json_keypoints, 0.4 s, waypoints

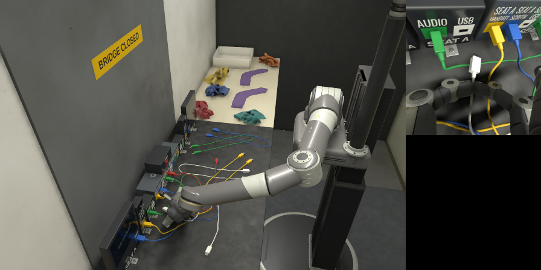R 622 398 17, 47 -36 -81, -29 -93 24, 0, tips 0 -11 158, 30 109 169, 0 7 160, -30 111 168. Camera 225 1206 1047, 24 -78 -58, -96 -27 -3
{"arm": {"points": [565.5, 441.0, 113.5, 625.3, 407.6, 14.5, 619.4, 389.0, 19.3], "thumb": [0.0, -11.1, 157.7], "index": [30.3, 109.4, 169.0], "middle": [0.0, 7.0, 159.7], "ring": [-30.3, 110.6, 167.7]}}

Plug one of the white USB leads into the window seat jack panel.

{"arm": {"points": [538.4, 448.7, 118.7, 602.5, 420.9, 20.5, 597.8, 401.3, 25.2], "thumb": [0.0, -3.2, 152.8], "index": [30.3, 100.2, 173.9], "middle": [0.0, -6.3, 152.1], "ring": [-30.3, 97.9, 175.5]}}
